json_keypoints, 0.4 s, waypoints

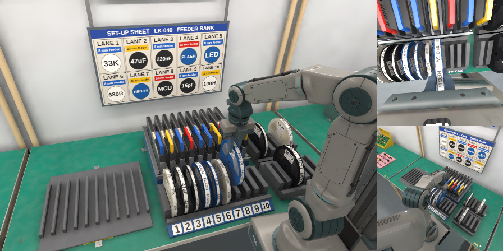R 195 -301 225, 0 0 -100, -100 -10 0, 17. Base. Camera 507 362 827, -17 -80 -58, -98 19 3
{"arm": {"points": [195.7, -300.9, 344.9, 213.6, -299.7, 224.9, 177.1, -303.3, 225.0]}, "base": [0.0, 0.0, 0.000]}

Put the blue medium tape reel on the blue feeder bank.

{"arm": {"points": [195.7, -300.6, 310.6, 205.4, -300.1, 190.6, 185.5, -302.2, 190.6]}}
